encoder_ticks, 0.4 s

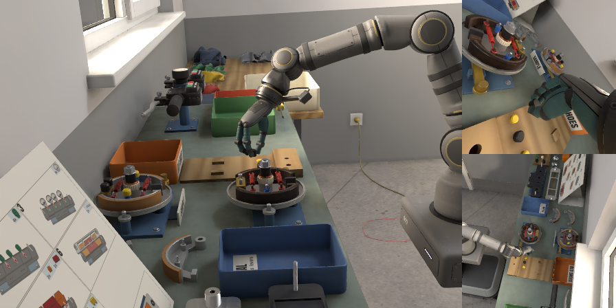R joints 46 17 34 93 28 48 -64, 537 -41 71, 5 4 -100, 82 56 6, 11, tips 12 27 104, 20 50 106, 5 51 105. Torso joints 411. Base. Camera 553 1071 463, 3 -94 -34, -100 -1 -5
2569,2245,2439,3110,2363,2590,1322,11,12,27,104,20,50,106,5,51,105,411,0,0,2048

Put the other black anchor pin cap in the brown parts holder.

2655,2272,2388,3133,2398,2562,1262,0,13,32,103,19,46,105,5,48,104,411,0,0,2048
